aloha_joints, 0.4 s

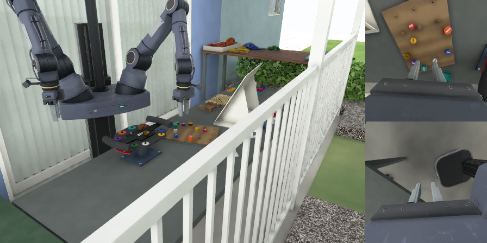R joints -13 12 -22 130 -25 38 117, 321 -261 158, 0 0 -100, -96 28 0, 27. L joints 21 29 9 115 -40 39 42, 400 294 104, 0 0 -100, 40 -91 0, 33. Torso joints 537. Base. Camera 1524 -305 597, -81 43 -39, 47 88 0
[0.366, 0.501, 0.157, 2.002, -0.690, 0.681, 0.737, 0.30, -0.219, 0.216, -0.378, 2.268, -0.436, 0.667, 2.050, 0.24, 0.537, 0.000, 0.000, 0.000]

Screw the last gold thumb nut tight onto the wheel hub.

[0.412, 0.482, 0.019, 2.044, -0.637, 0.569, 1.123, 0.30, -0.220, 0.214, -0.378, 2.267, -0.436, 0.669, 2.050, 0.24, 0.536, 0.000, 0.000, 0.000]
